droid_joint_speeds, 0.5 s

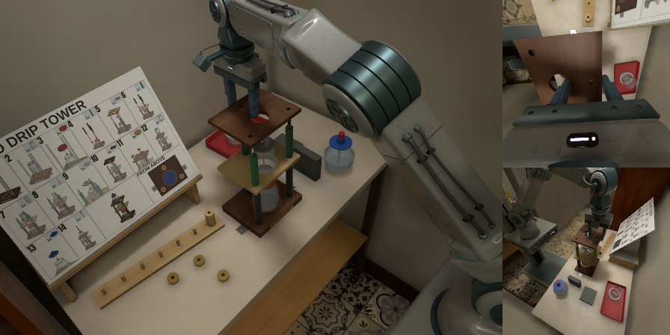R joints -24 39 -43 67 26 84 73, 649 8 314, -1 1 -100, 100 4 -1, 58. Torso joints 434. Camera 88 473 844, 54 -46 -70, -69 -72 -7

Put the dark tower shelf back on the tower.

[0.01, 0.01, 0.01, 0.02, 0.01, -0.03, -0.01, 0.56, 0.000]
